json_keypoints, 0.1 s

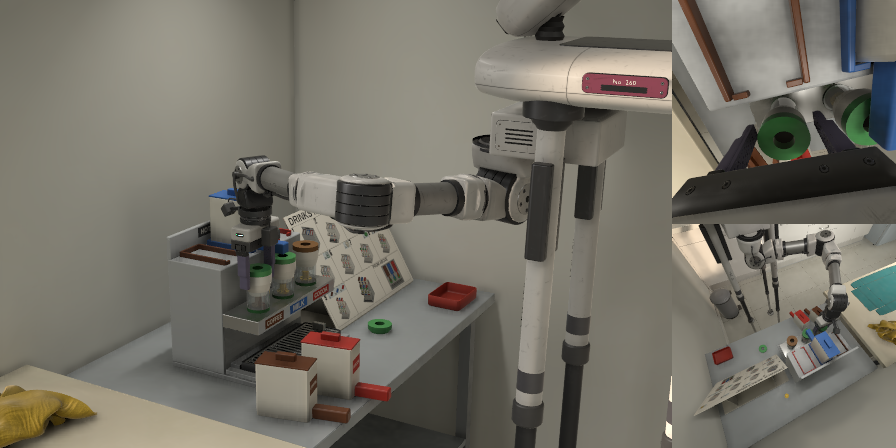R 703 180 221, -1 0 -100, -1 -100 0, 78. Base. Camera -350 1713 878, 47 -84 -28, -87 -49 0
{"arm": {"points": [703.9, 180.1, 340.9, 703.3, 228.7, 220.8, 702.6, 130.9, 221.1]}, "base": [0.0, 0.0, 0.000]}

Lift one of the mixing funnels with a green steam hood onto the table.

{"arm": {"points": [703.3, 179.9, 336.3, 702.7, 215.9, 216.1, 702.3, 143.1, 216.4]}}
